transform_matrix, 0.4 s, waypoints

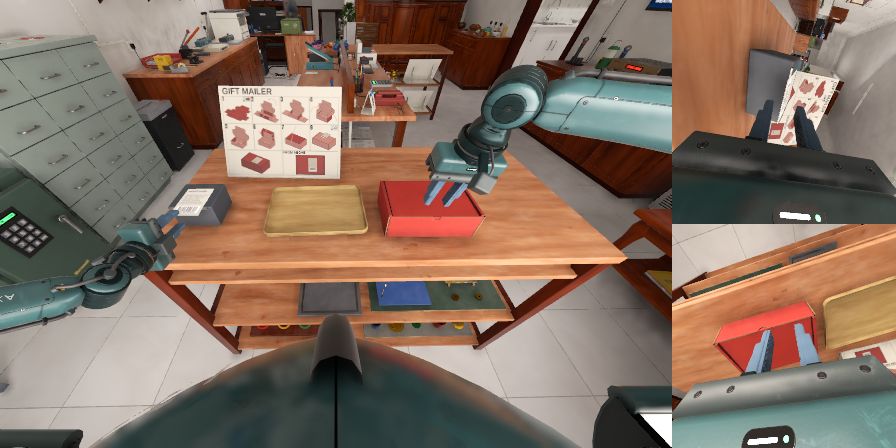R 474 -213 183, 21 9 -97, 1 100 9, 31. L 509 403 83, 98 0 -21, 21 0 98, 30. Base. Head 0 46. Camera 110 0 479, 70 0 -71, 0 -100 0
right matrix: -0.977 0.015 0.211 0.474 0.033 0.996 0.085 -0.213 -0.209 0.090 -0.974 0.183; gripper: 0.031
left matrix: -0.002 0.205 0.979 0.509 1.000 -0.002 0.002 0.403 0.002 0.979 -0.205 0.083; gripper: 0.030
base: 0.000 0.000 0.000
head: 0.000 0.795

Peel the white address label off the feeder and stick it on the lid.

right matrix: -0.977 0.015 0.211 0.475 0.033 0.996 0.085 -0.213 -0.209 0.090 -0.974 0.183
left matrix: -0.002 0.206 0.979 0.536 1.000 -0.002 0.003 0.402 0.003 0.979 -0.206 0.079
head: 0.000 0.794
